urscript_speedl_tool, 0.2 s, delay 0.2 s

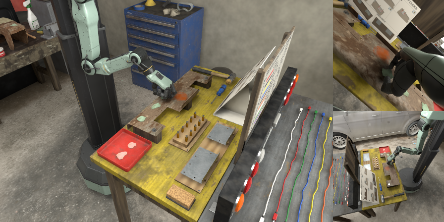R -23 759 1051, 0 100 0, 92 0 -40, 15, tips 23 31 129, 23 80 131, 8 52 83, -14 49 74. Base. Camera 1628, -1 63 78, 100 1 0

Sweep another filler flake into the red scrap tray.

speedl(in_tool([0.000, -0.003, -0.035, 0.00, 0.00, 0.00]), a=5)
rq_move(254)
set_thumb([0.000, 0.000, 0.000])
set_index([0.000, 0.000, 0.000])
set_middle([0.000, 0.002, -0.007])
set_ring([0.000, 0.002, -0.007])
set_base([0.000, 0.000, 0.00])
